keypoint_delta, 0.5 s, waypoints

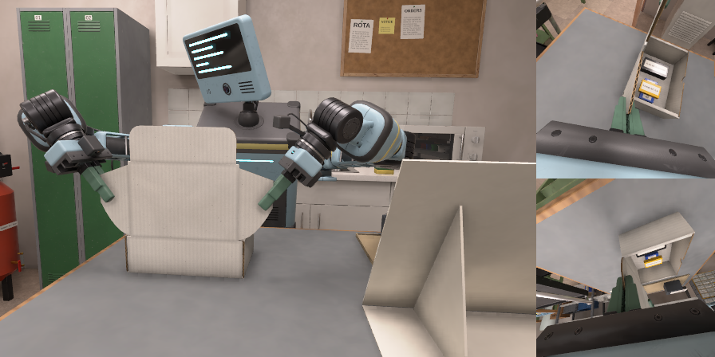R -312 142 670, 62 77 -16, 24 0 97, 2. L -2 146 648, -65 76 -7, -11 0 99, 2. Base. Camera 300, 0 15 99, 100 -2 0

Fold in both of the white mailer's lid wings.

R547500552450500435464500417 L486499555524502415541502431 B500500500
